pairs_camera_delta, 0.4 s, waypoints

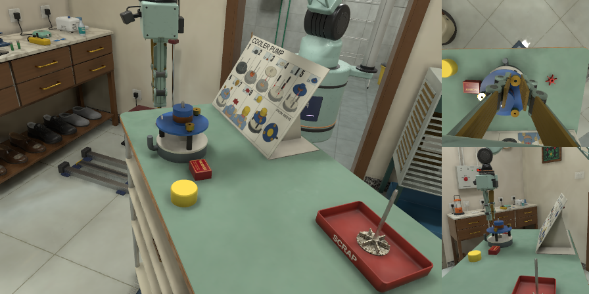R -168 -140 875, -8 86 51, -27 -51 82, 22. Camera 499, 8 -86 -50

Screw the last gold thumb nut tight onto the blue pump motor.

position x=+3 y=+5 z=+4 rotation rx=-0.4 ry=+0.1 rz=-0.2 grip=-22
